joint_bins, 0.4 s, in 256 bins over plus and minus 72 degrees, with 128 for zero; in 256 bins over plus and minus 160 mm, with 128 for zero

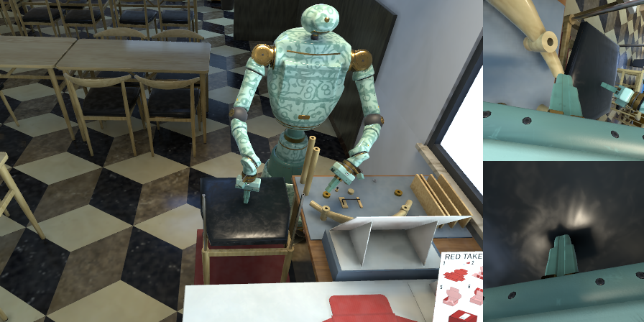R joints 34 22 -33 63 52 -84 -127, 533 -291 787, 21 -5 -98, -19 -98 1, 0. L joints 31 23 -39 83 72 -58 -133, 538 85 887, 42 -60 -69, -2 -76 65, 0. Torso joints 418. Base. Camera 1650 -360 1976, -76 2 -65, -1 100 5

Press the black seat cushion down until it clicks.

127 128 128 127 127 130 128 0 128 128 128 128 128 128 128 0 128 128 128 128
